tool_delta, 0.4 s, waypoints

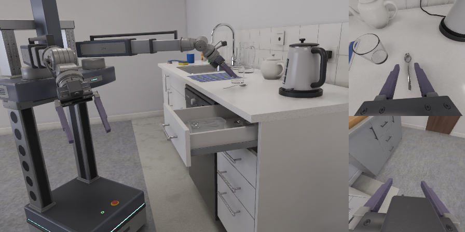R -224 219 620, 39 72 -58, -87 7 -49, 80. L 296 218 1410, 69 71 13, 19 0 -98, 41. Camera 428, -2 29 96, 100 6 0

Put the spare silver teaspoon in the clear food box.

R482502518500502500500 L482500518500502500500
